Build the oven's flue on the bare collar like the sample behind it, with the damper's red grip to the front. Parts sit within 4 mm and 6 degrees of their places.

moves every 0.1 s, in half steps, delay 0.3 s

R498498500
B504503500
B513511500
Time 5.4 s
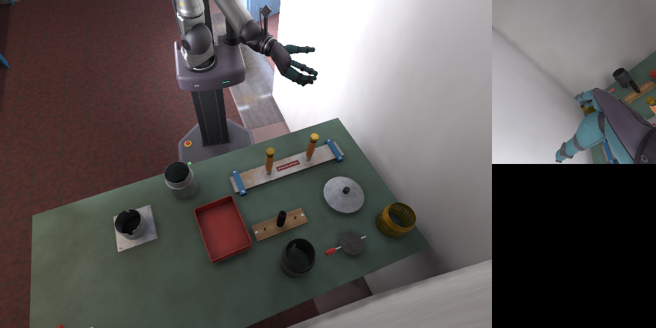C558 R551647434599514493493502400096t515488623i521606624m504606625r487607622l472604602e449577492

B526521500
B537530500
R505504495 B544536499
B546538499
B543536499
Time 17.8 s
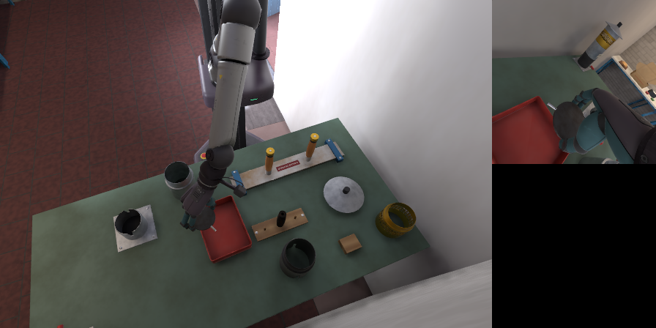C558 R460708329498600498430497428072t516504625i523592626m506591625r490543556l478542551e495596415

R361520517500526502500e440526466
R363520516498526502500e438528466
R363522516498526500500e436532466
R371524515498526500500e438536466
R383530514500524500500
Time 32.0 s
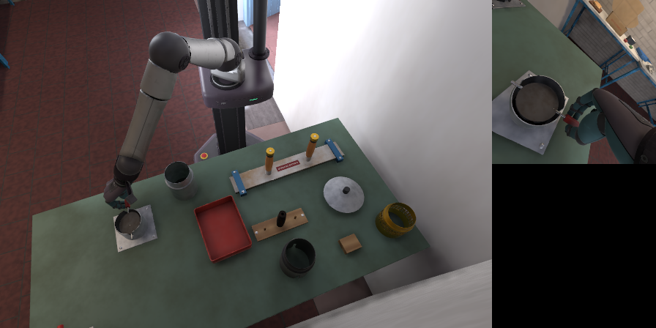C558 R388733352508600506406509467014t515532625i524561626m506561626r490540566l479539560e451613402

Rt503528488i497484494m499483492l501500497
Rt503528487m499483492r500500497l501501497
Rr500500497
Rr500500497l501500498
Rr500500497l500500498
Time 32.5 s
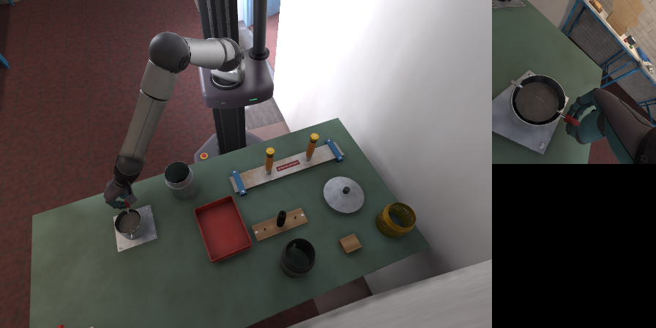C558 R388734352508600506406509467010t515534624i524558625m507559625r490540563l479539557e451613402

hold
Rt504528488r500501497l500500498
hold
R502498502497498506500l500501498
R502498502497498510500
R502500504494498515500r499501499
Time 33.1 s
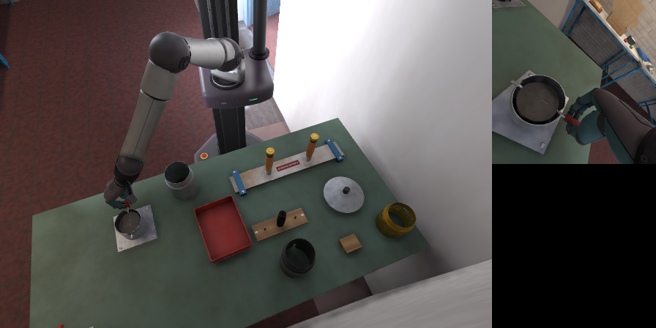C558 R388734352508600506406509467009t515534623i523558625m506559625r490540559l479540554e451613402

R504498502494498519500
R503500504491498521500l500501499
R504498502492498519500r500501499
R502498502494498517500
R500498502496498514500
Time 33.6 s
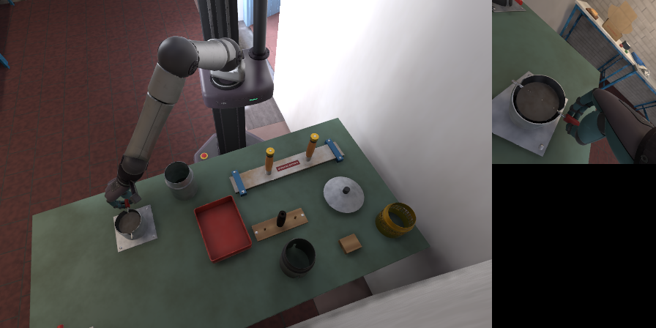C558 R388734352499600503406500466009t515534624i523558625m506558625r490542557l478541552e462616397

R502498502
R504498502498500504500
R505498505
R505498505
hold
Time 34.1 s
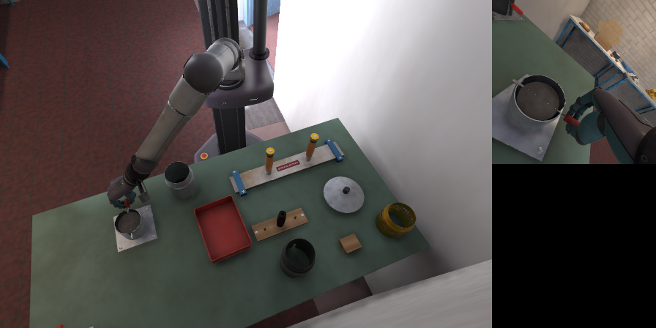C558 R388734352489599500407490465009t515534624i523558625m506558625r490542556l478542551e472621392

Rt502521492i498488495m499488494r500501500
Rt501507498i499496499m500496498r500501500
Rt500499500i500501500m500501500r500499500
Rt500497500i500503500m500503500r500499500
R504498502t500495500i500504500m500504500
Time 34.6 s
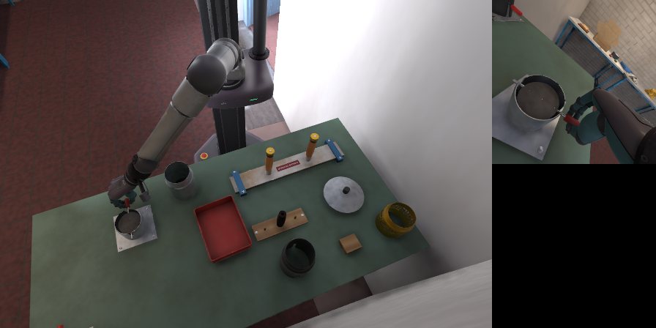C558 R388734352489599499407489465010t515534624i524559626m506559626r490543556l478542551e474621391

Rt500488500i500510499m500511499r500499504l500499504
Rt500492501i500510499m500511499l500499503
Ri500506500m500506500r500499507l501498506
Ri500501500m500501500l500500503
Rm500498500r500500504l500500503
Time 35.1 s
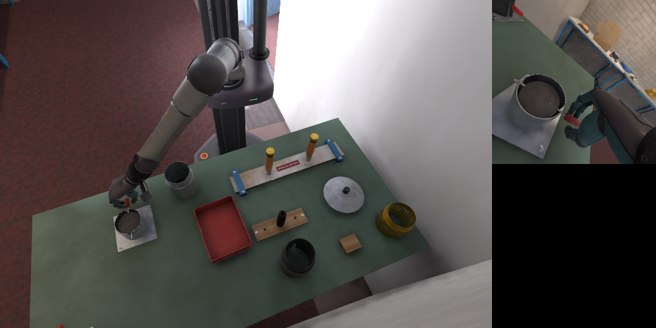C558 R389733352489599499407489465027t515526624i524567625m506568626r490541558l478541553e474621391

Rr500500502l500500502
Rr500500502
hold
Rl501500501
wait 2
R500484502l500499501
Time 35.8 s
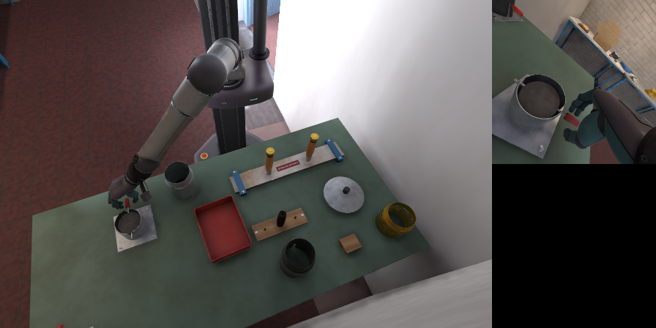C558 R389733352489599499407489465032t515523625i524570625m506570625r490541566l479540559e474621391

R500468502
R500446502
R502434502
R502430502
R502436502
R500456502e486464531
Re490480517
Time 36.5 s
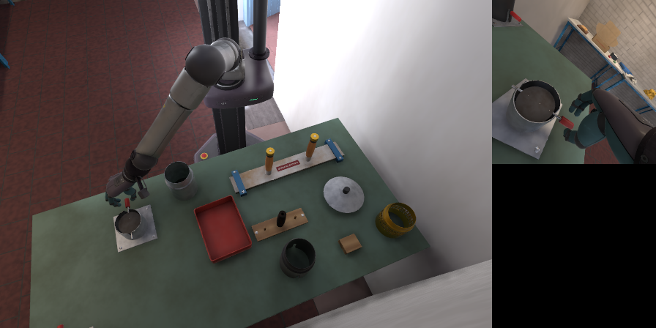C558 R389727352489599499407489465032t515523625i524570625m506570625r490540566l479539560e473615395

hold
hold
hold
hold
Rt500498500i500503500m500501500
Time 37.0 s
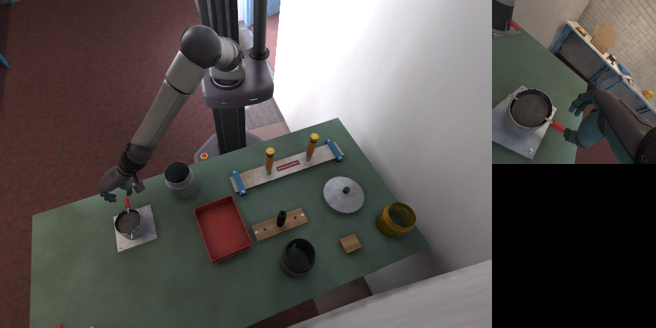C558 R389718352489599499407489465032t515523625i524570625m506570625r490540566l479539560e471608401

Rt500485502i500519500m500511501r500499505l500500501
Rt500463497i499540493m500531497r498509529l500500515
Rt500450486i498548486m499546490r495543548l497521540
Rt500459483i497540483m498543486r495575537l491561539
Rt499474483i498522487m498531485r497575513l487583509
Rt500489491i499509493r502548494l493565485
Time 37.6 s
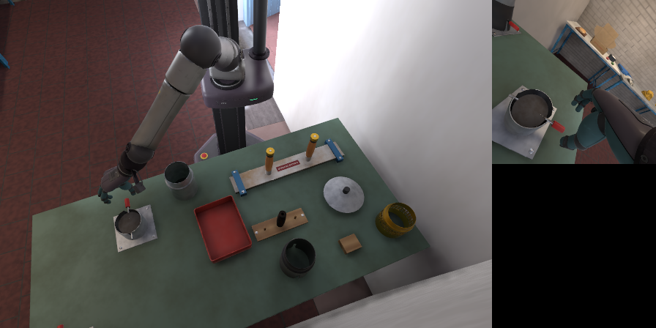C558 R389719352489599499407489465096t515490623i523607620m506599623r488549596l479539578e471608401

Rt500495496r503522491l499528483
Ri500501499r502511494l502508492
R512498499t500507507i500489510m500488510r500491508l504493507
R531496494496500498500t500512509m500488510r500489509l503492508
R556492487492500497500t500511508i500488509m500488509r500487509l502490509
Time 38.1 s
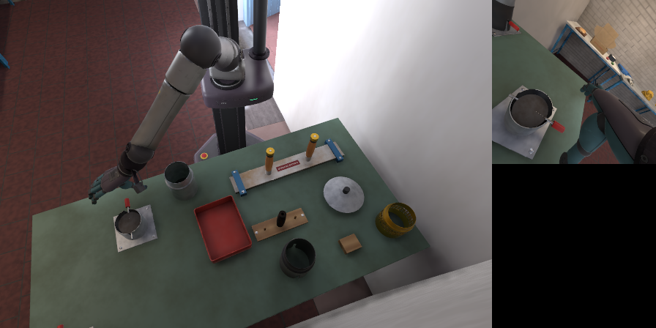C558 R389719352489599499407489465096t515464607i521629607m504630608r487626607l469622587e471608401

R579490481489500495500t500510506i500493505r500494504l500496504
R599488478487500494500i500494504m500495503r500495503l500496504
R614488474485498492500t500504502i500495503m500496503r500497502
R627486469485498492500t500503502
R631486470483498490500t500500501i500496501
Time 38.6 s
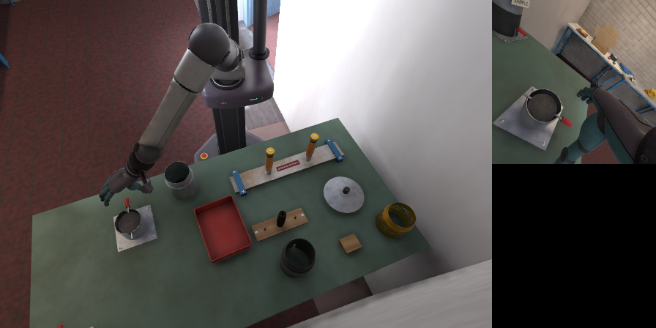C558 R398718350491599495407490465096t515477617i521616618m504616619r487615617l472613596e477607401

R631486468483500490500t500506501i500493502m500495501
R631488470483500490500t500499499i500501500m500499500
R631488468483500490500t500501500
R633488468483500490500t500498500i500504499e576496535
R633486468483498490500
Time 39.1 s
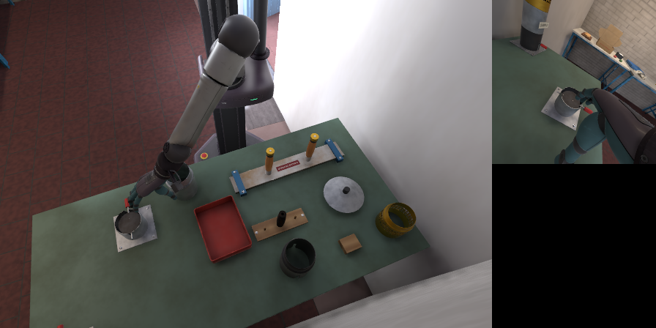C558 R423715343497599484406491466096t515483620i521608622m504611622r488613618l472610598e494605405

R631486470483498490500
R631486468483498490500
R631488468483500490500
R631488468483500492500
R631488468483500492500
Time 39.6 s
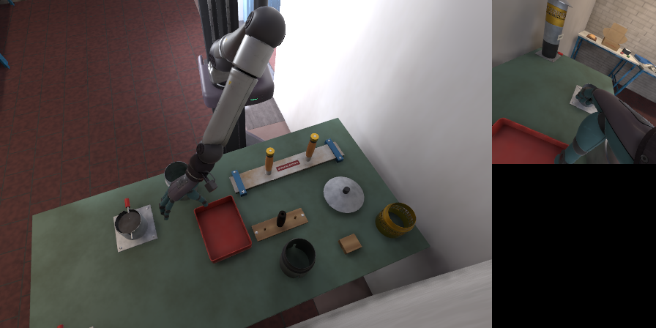C558 R451712335504596472406494466096t515482620i521612621m504612622r488613618l472610598e511604412

R631488468483498492500
R631486468483498490500
R631488468483498490500e556522535
R631488468483500490500e552524533
R631488468483500490500
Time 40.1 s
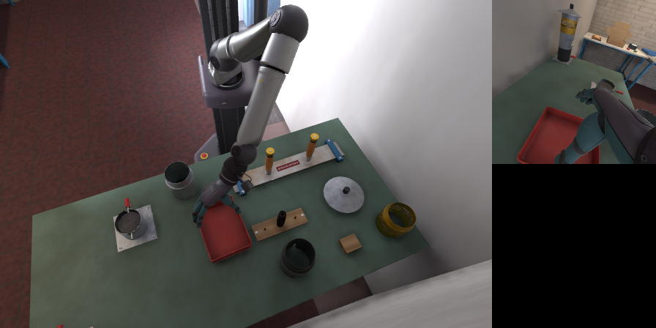C558 R478710328509592461406495467096t515482620i521612621m504612622r488613618l472610598e526608420

R631488468483500490500
R629486467481498490500
R629488467481498490500
R622488471483498492500
R612490473485500492500
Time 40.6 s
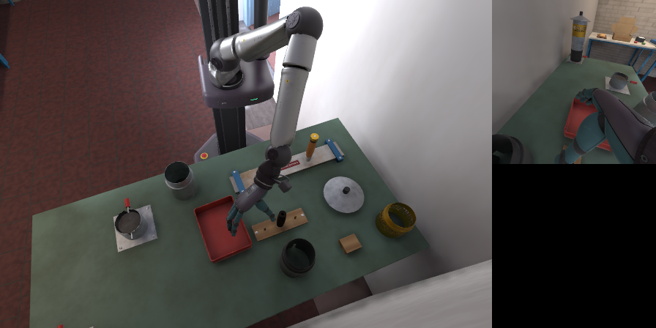C558 R506707321515586450406497467096t515482620i521612621m504612622r488613618l472610598e537613427

R593490477489500493500
R575492481491500493500
R552494488493498495500
R529496493
hold
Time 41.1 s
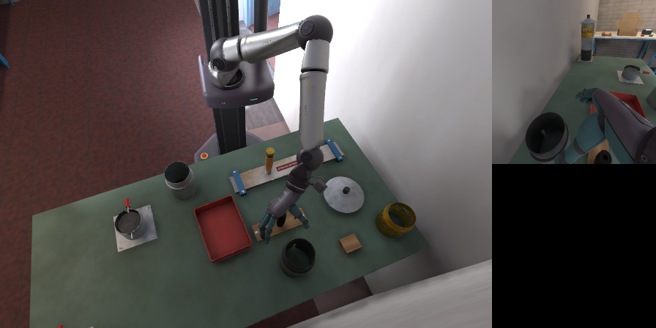C558 R529705314520579442406499467096t515482620i521612621m504612622r488613618l472610598e547622432

hold
R498498502
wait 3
R496498502
R494498501
hold
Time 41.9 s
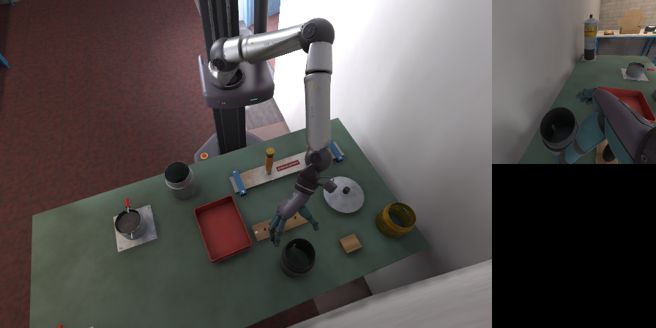C558 R535705313522577440406500466096t515482620i521612621m504612622r488613618l472610598e549624433

hold
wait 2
R501510492
R504522480
R510538469
R513546461
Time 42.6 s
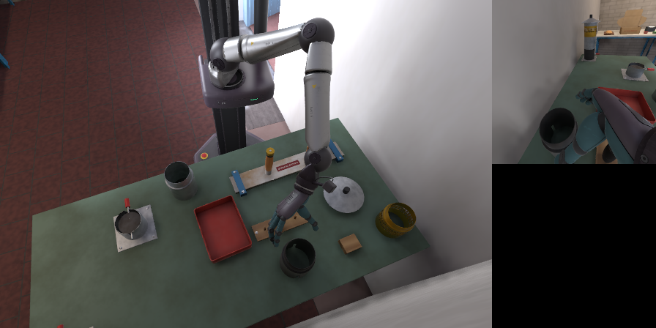C558 R534705312522577440406500466096t515482620i521612621m504612622r488613618l472610598e548624432

R513548461e499548458
R511544463e497546459
R508536471e496538465
R505526476e497532473
R504516486e498520484
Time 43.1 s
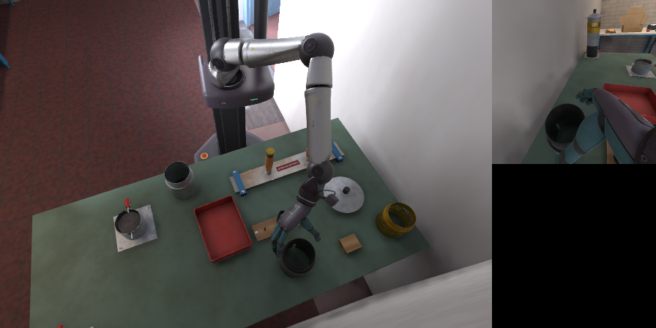C558 R537714305522577440406500466096t515482620i521612621m504612622r488613618l472610598e549633425

R501506494498502498500
hold
Rt500504502i500494503m500495503r500494503l500495503
R498498502500500500500t500513504i500488504m500489503r500488503l500491506
Ri500488504m500489503r500488503l500491506
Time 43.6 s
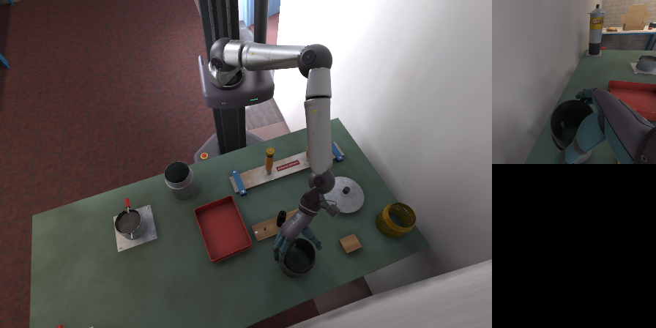C558 R538717302522577439406500466096t515482620i521612621m504612622r488613618l472610598e548637422

Ri500491502m500490501l500492505
Rt500503501i500494501m500494501r500494500l501494503
Rt500491497i500498500m499500500r500499500l501495502
Rt500504500i500494501m500498500r500498500
Rt500520502i500489502m500495500r500497501
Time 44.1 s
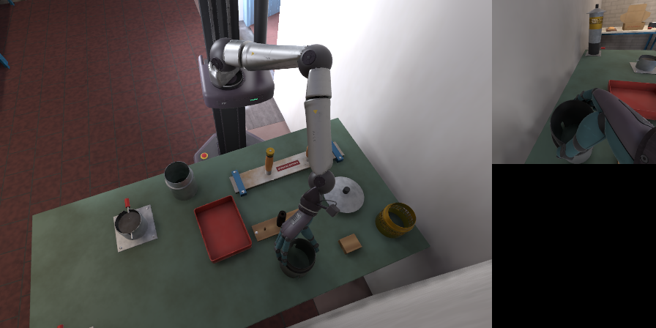C558 R538717302521577439406500467092t515493624i521600625m504599625r488601622l472599605e548637422

Rt500529503i500483502m500492500r500495501
Rr500494501l499503499
Rt501527504i500479499m500486499r500495501l499495501
Rt501523504i499481499m500487499
Rt500522504i499483500m500489500r501497500
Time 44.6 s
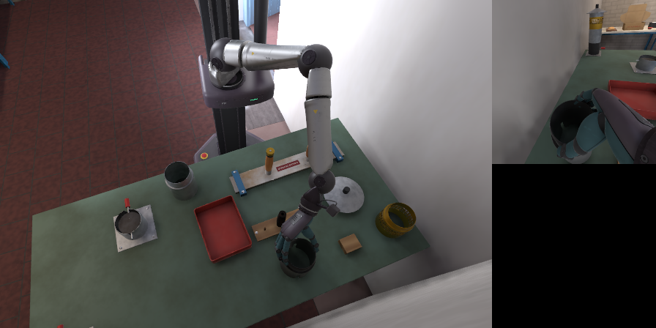C558 R538717302522577439406500467088t515494623i521596626m504597625r487600622l473592608e548637422

Rt499522504i499486501m500491500
Rt499522504
R496488503t499534503i500480500m501488499r500496500
R489468505500498500500t499537503i500478500m501487500
R475446507500496500500r500495501
R452426510500494500500r501494501
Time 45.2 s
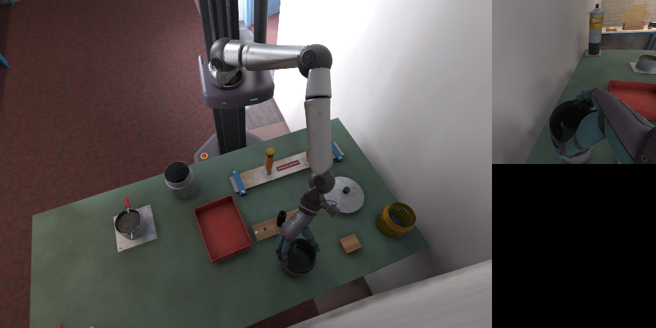C558 R538717302522577440406500467090t516491624i521595625m503596625r488599621l472587609e548637422

R425422517500492500500i499477500m501486499l500498501
R398428524500492500500
R380438528498490500500
R367450530498492500500
R363460530500492500500
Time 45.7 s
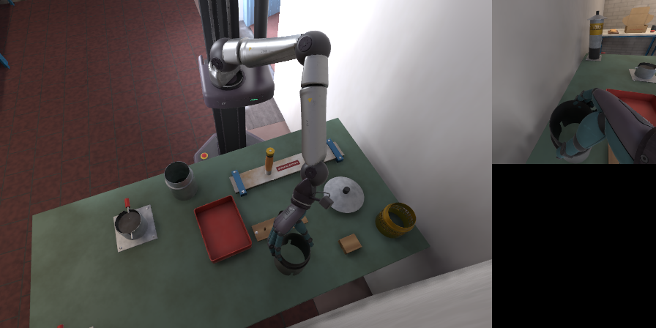C558 R528705304524577441407500463088t515492624i521594625m504596625r488598622l472587610e544624424

R361468531500492500500
R361472531500490500500
R359478533500490500500
R359480533500490500500t500534503r500495501l501500500
R359484533500492500500
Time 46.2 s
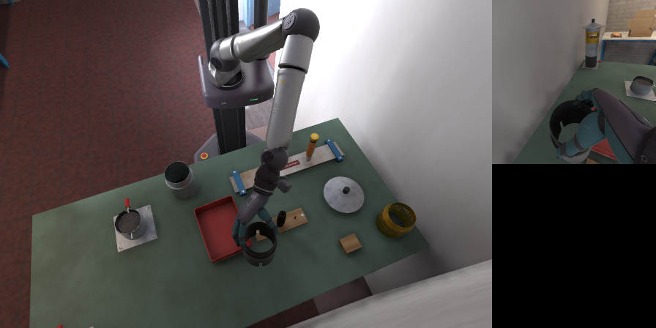C558 R504698309527577442410500457088t515492624i521594625m504596625r488598622l472587610e534612424

R359484531500492500500e396454475
R359486531500490500500
R359488531500490500500
R359490533500490500500
R359490533500490500500e379474487
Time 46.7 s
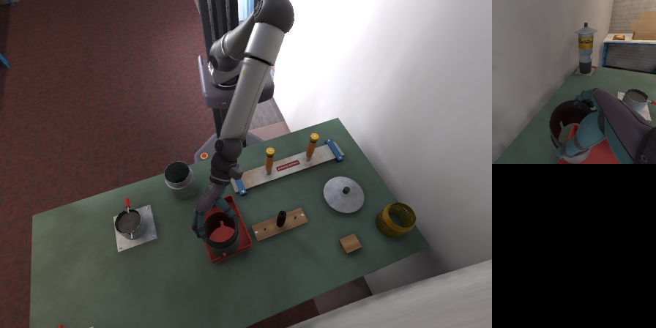C558 R476695315531577444413500451088t515492624i521594625m504596625r487599622l473587610e516601420

R359490533500490500500e382482492
R359490533500492500500
R359492533500492500500
R359492533500492500500
R359494533500490500500e407512487
